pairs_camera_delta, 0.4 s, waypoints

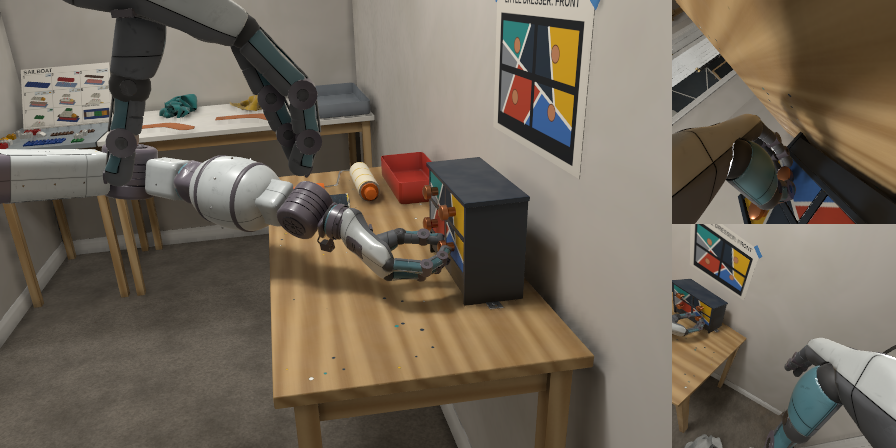R -101 -54 473, 7 92 38, 99 -10 7, 119, tips 21 -14 152, 30 130 154, 6 130 155. L 178 42 1050, 99 -11 8, -13 -67 73, 21, tips 22 -38 153, 34 -78 155, 9 -79 154. Base. Camera 536, -7 -92 -38

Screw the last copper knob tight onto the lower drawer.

R: position x=+0 y=+0 z=+0 thumb thumb_x=+0 thumb_y=+0 thumb_z=+0 | L: position x=+1 y=+0 z=+0 rotation rx=+5.5 ry=-0.6 rz=+0.4 grip=-18 thumb thumb_x=+2 thumb_y=-18 thumb_z=-6 index index_x=-2 index_y=+9 index_z=-3 middle middle_x=+0 middle_y=+7 middle_z=-3 | base forward=+0 left=+0 turn_left=+0.0
